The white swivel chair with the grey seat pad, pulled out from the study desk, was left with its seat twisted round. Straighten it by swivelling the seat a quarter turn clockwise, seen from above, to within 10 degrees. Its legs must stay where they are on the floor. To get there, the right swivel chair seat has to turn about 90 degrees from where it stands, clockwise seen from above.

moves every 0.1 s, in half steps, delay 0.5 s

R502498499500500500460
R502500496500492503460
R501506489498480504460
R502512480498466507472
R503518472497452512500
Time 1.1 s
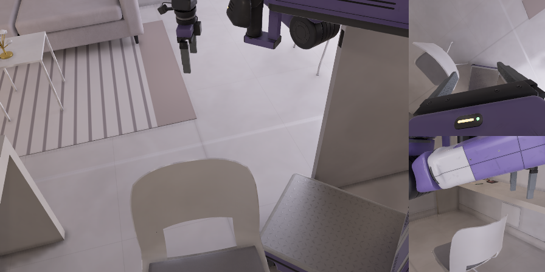C544 R474678527499600502515499599110e518623598

R504524466498442514500
R506528462500434516500
R506530459501430517500
R505530458504430517500
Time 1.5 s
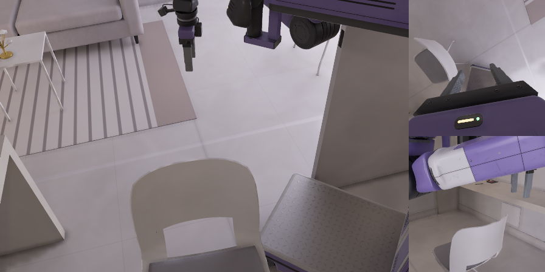C544 R474679525497600500505500600066e518624598

R505532458507430518500
R505532458508430519500e482536491
R503532456509430521500e482536491
R503532456511430520500e483528488
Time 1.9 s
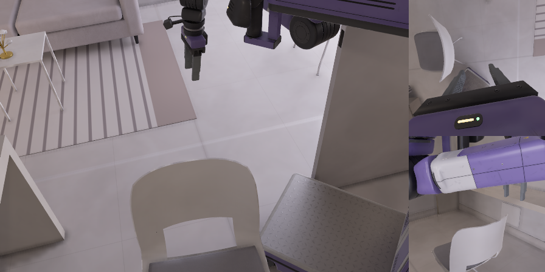C544 R475685518486599496459498591066e515631598

R505532458513432520500e481524482
R505534458516432520500e479516481
R503534456518432519500e477514478
R502534458519432521500e477512475
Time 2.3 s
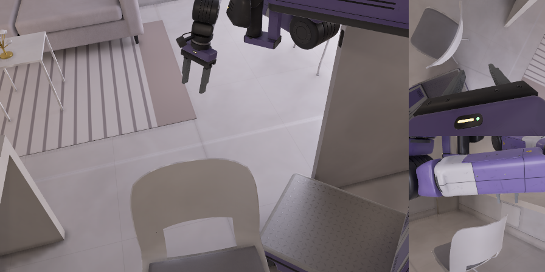C544 R476692508476597491419485557066e512639597

R503536459520434522500e478504476
R501536460522434521500e477500472
R500538459523434520500
R500540459525434518500
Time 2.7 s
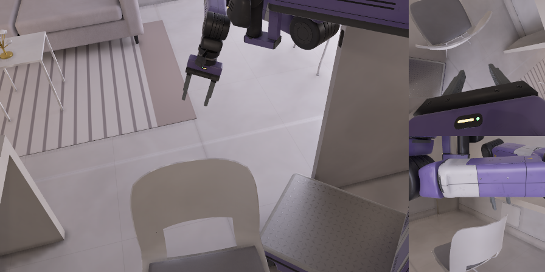C544 R476701498467594486406468506066e507644593

R500540459526436520500
R499540460526436520500
R498540463528436519500
R497540464531436519500
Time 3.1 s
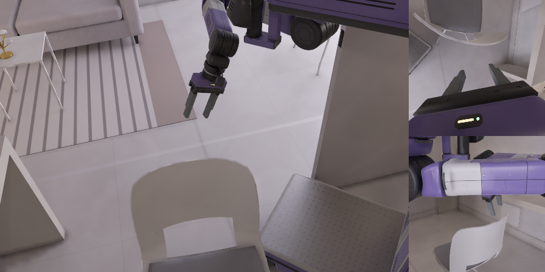C544 R476709489461590483422457454066e502645587

R497538467528442516500
R496534473524450514500
R498526478519462511500
R499518486513474507500
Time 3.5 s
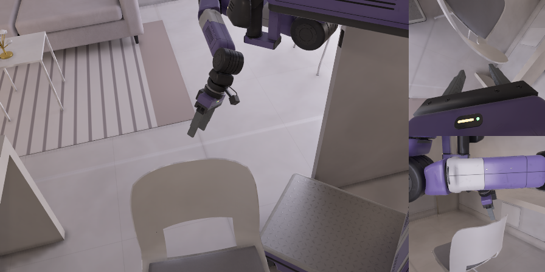C544 R476719480456588480462462416066e496644578

R499508493508486504500
R500500497503494500500
hold
hold
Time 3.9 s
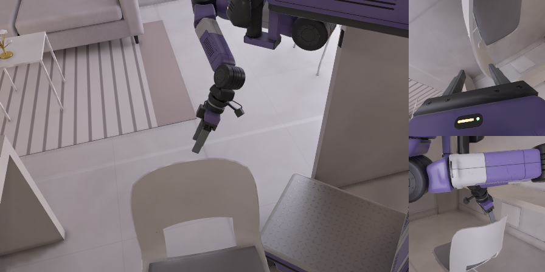C544 R475728473454586479505479402066e490642567

hold
R503498500
hold
R506496501
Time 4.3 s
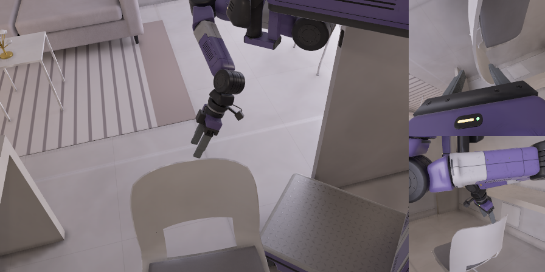C544 R474730472454586479515484402066e489640563

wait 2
R499502498
R487528493
R474556487500500500489
R465572482
R462576482500500500478
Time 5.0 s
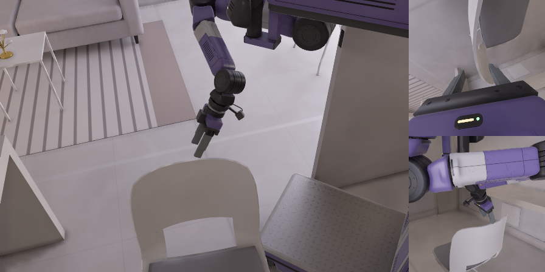C544 R475730472454587479515484402066e489640564

R467564485
R478542489
R491518495
hold
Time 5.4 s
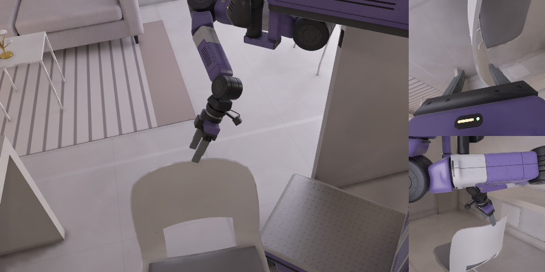C544 R473734470454587479515484402066e487646562

R501496502
R501496502500500503460
R501498502500500503460
R503498500500500500460
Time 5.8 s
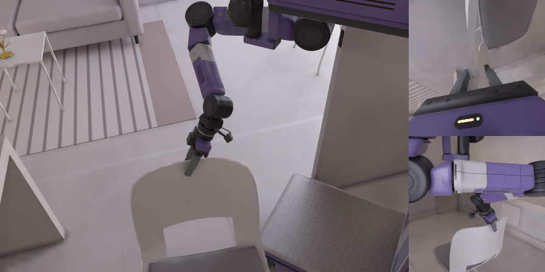C544 R465751466455587479515485402044e486656557

R501496502500500500468
R500496500500500500500
hold
hold
